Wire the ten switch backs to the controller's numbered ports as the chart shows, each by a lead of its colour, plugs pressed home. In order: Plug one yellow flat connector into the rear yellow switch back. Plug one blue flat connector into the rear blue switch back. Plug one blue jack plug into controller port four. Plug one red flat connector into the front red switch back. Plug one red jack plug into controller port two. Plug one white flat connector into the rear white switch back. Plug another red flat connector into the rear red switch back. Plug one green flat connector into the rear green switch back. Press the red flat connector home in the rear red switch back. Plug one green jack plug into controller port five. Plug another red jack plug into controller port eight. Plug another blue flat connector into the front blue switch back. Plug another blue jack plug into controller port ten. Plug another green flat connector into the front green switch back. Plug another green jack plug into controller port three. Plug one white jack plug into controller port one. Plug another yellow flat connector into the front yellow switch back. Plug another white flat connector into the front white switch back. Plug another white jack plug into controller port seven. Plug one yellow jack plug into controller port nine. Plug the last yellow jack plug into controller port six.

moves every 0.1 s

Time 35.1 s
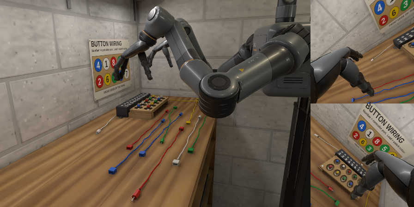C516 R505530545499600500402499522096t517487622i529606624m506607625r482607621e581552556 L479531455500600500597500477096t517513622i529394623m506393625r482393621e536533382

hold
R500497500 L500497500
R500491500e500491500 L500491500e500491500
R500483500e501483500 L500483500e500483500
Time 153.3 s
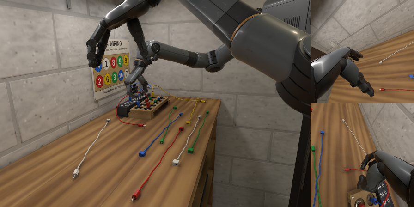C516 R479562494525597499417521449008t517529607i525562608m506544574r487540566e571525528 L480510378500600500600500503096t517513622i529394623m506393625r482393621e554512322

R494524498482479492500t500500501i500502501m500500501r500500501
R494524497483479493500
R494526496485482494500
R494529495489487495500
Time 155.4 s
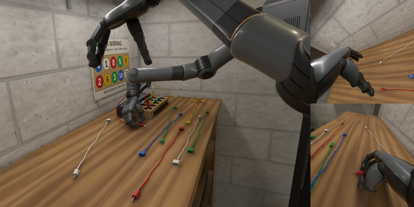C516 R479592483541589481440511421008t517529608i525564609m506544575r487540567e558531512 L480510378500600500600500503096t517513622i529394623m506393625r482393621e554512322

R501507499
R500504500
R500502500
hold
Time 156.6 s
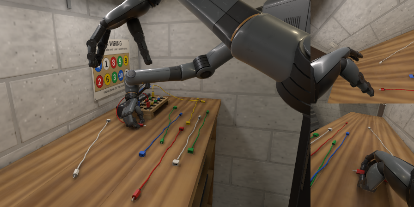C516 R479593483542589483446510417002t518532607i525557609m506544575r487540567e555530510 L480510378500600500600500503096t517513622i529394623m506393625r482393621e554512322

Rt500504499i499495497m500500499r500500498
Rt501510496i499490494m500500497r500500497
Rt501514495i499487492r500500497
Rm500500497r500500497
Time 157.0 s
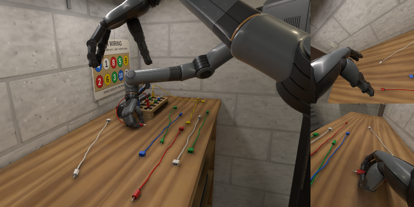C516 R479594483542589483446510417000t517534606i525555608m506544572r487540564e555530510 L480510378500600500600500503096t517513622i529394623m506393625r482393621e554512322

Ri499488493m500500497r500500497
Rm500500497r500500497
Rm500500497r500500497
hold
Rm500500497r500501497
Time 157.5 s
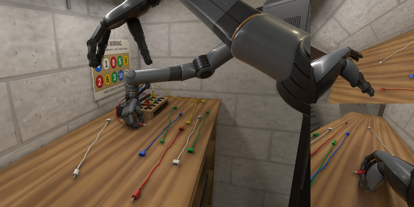C516 R479593483542589483446510417000t517534606i525555608m506544569r487540560e555530510 L480510378500600500600500503096t517513622i529394623m506393625r482393621e554512322

R500502501
R500499501t503512495m500500497r500501498
R500495501
R500487502t503511496i499489494m500501498r500501499
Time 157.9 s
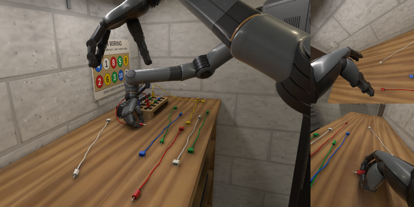C516 R479593483542589483446510417000t516534606i525555608m506544565r487542557e555530510 L479510378500600500600500503096t517513622i529394623m506393625r482393621e554512322

R499478503501502501500t502507498i499492496m500501498r500501499
R498468508503504502500t502505499i499494497
R497460513504506503500i499493497
R495453519505509505500t502507498i499492496
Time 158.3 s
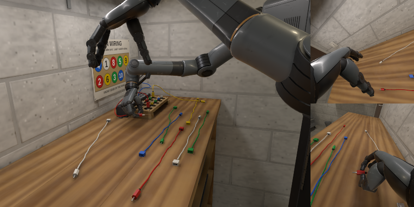C516 R478580486539591484441511420000t516534607i525555609m506545563r486543557e559528516 L480510378500600501600500503096t517513622i529394623m506393625r482393621e554512322

R493450523507511506500t503509496i499490494
R492450525508512507500t503511496i499489493
R492451525508513507500t503512495i499488492
R492459526508514508500t503513495i499487492
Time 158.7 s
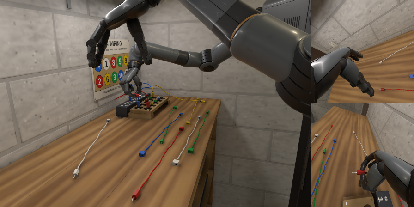C516 R474559497527596489426513433000t515534607i525555609m506545563r486543557e565523526 L479510378500600501600500503096t517513622i529394623m506393625r482393621e554512322

R492468526509516509500t504513494i499487491
R493481526510519511500
R493489527511521513500
R493495526512522513500
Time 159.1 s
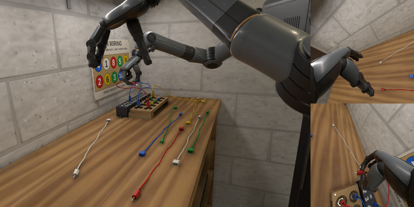C516 R470549509509600498410507458000t515535607i525555609m506545563r486543557e573521532 L479510378500600501600500503096t517513622i529394623m506393625r482393621e554512322

R492497525513522513500
R491499525515522512500
R491499525516522511500
R491500524516522509500
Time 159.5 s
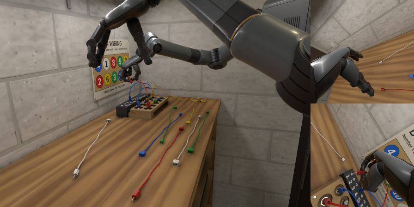C516 R466547520493598519401495490000t515535607i525555609m506545563r486543557e578523533 L480510378500600500600500503096t517513622i529394623m506393625r482393621e554512322

R490504524516521507500
R489509522514517505500
R488517520512513503500
R488526518508509502500
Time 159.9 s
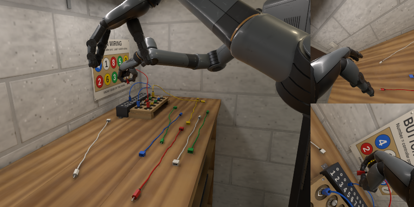C516 R462549529492592538401487512000t515535607i525555609m506545563r486543557e574525530 L480510378500600500600500503096t517513622i529394623m506393625r482393621e554512322

R488532515504505501500
R490535512
R492534509
R495528505
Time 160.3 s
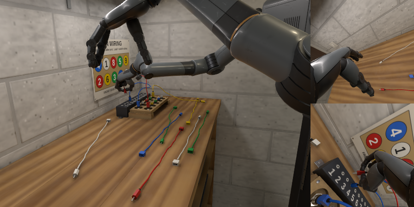C516 R456564536494590543403485517000t515535607i525555609m506545563r486543557e572528526 L479510378500600500600500503096t517513622i529394623m506393625r482393621e554512322

R498522502
R500515501t504511495i499488492
R501509500t503507497i499492495
Rt503506498i499493496
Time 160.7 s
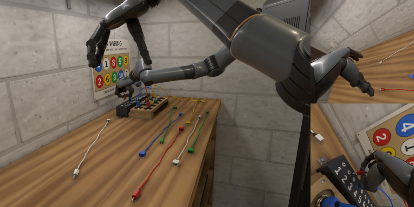C516 R456571537494590543403485517000t515534607i525555609m506545563r486543557e572530524 L479510378500600500600500503096t517513622i529394623m506393625r482393621e554512322

hold
hold
hold
hold
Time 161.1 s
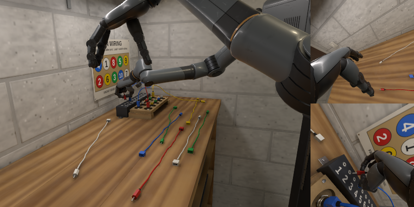C516 R456571537494590543403485517000t515534607i525555609m506545563r486543557e572530524 L479510378500600500600500503096t517513622i529394623m506393625r482393621e554512322

R500502497506502505500
R500504493510504509500
R500506495507503507500
R499504501
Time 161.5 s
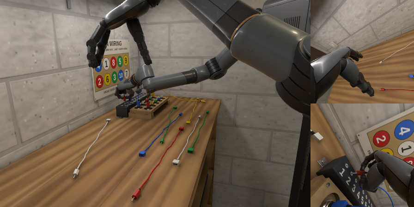C516 R456573535488585551405475519000t515534607i525555609m506545563r486543557e573533522 L480510378500600500600500503096t517513622i529394623m506393625r482393621e554512322

R498503504
R498502504
R499503503
R500503501
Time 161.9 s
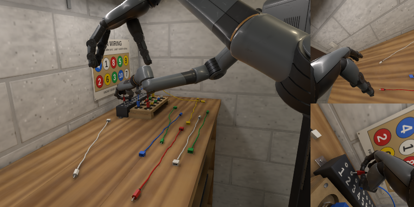C516 R455574537488585552405475519000t515534607i525555609m506545563r486543557e572533522 L479510378500600500600500503096t517513622i529394623m506393625r482393621e554512322

R501503498
R502503496t503507498
R503504495t503509497i499491495
R502502495t503507498i499492496
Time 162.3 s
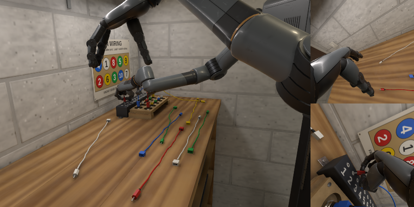C516 R455574536488585552405475519000t515534607i525555609m506545563r486543557e573534522 L480510378500600500600500503096t517513622i529394623m506393625r482393621e554512322

R502502494t504508497i499491495
R501503493t504510496i499489493
R501504492498500500500t504511496i499488493
R501504491497500500500t505512495i499487492
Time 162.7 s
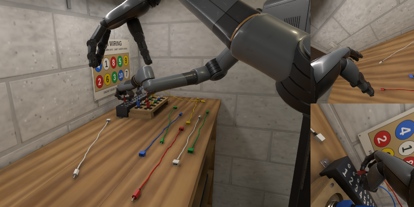C516 R456574534488585551405475519000t513535607i525555609m506545563r486543556e573534521 L480510378500600500600500503096t517513622i529394623m506393625r482393621e554512322

R501504492496499499500t506513494i499486491
R501503493495499499500t506513494i499485491
hold
R501503495t507513494i499485490
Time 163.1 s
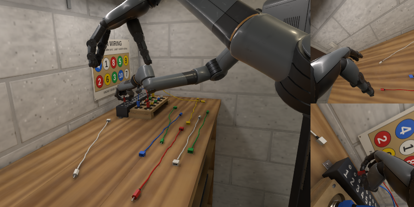C516 R456574533488587547405476520000t512536607i525555610m506545563r486543556e573534521 L479510378500600500600500503096t517513622i529394623m506393625r482393621e554512322

hold
hold
hold
R502504496503500502500
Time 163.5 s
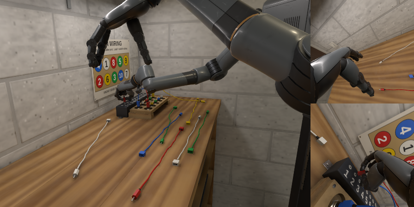C516 R456574533488587547405476520000t512536607i525555610m506545563r486543556e573535521 L480510378500600500600500503096t517513622i529394623m506393625r482393621e554512322

R502504496507500504500
R502506497508500503500
R502507498506500502500
R502509498503500501500
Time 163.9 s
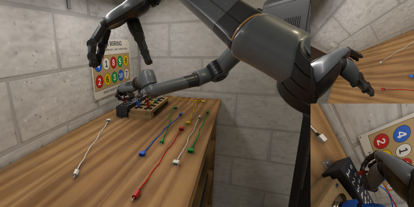C516 R456575532483581556407469517000t512536607i525555610m506545563r486543556e574536520 L480510378500600501600500503096t517513622i529394623m506393625r482393621e554512322

R501509498
hold
R501507500 L499500501
hold
hold
